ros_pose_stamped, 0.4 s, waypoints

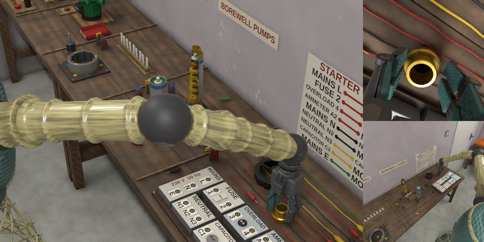R 655 -765 43, -1 0 -100, 0 -100 0, 58. Base. Camera -386 -1409 1248, 56 58 -59, 72 -70 -1
pose: {position: {x: 0.6553, y: -0.7647, z: 0.0426}, orientation: {x: -1.000, y: 0.001, z: 0.003, w: 0.001}}
gripper: {position: 0.0584}
base: {forward: 0.0000, left: 0.0000, turn_left: 0.000}

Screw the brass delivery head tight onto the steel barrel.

pose: {position: {x: 0.6553, y: -0.7649, z: 0.0425}, orientation: {x: -1.000, y: 0.001, z: 0.002, w: 0.001}}
gripper: {position: 0.0203}
base: {forward: 0.0001, left: 0.0000, turn_left: 0.000}
